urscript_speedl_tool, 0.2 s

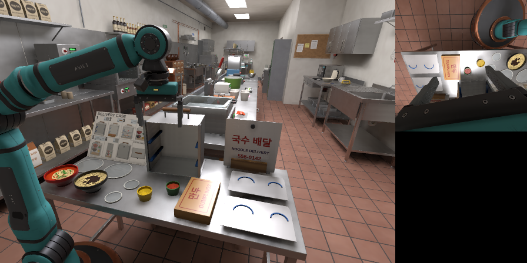R -113 201 589, 1 100 6, -100 0 6, 110. Base. Camera 634, 0 36 93, 100 -1 0

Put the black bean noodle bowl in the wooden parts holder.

speedl(in_tool([-0.129, 0.189, 0.003, 0.01, -0.17, 0.00]), a=5)
rq_move(0)
set_base([0.000, 0.000, 0.00])
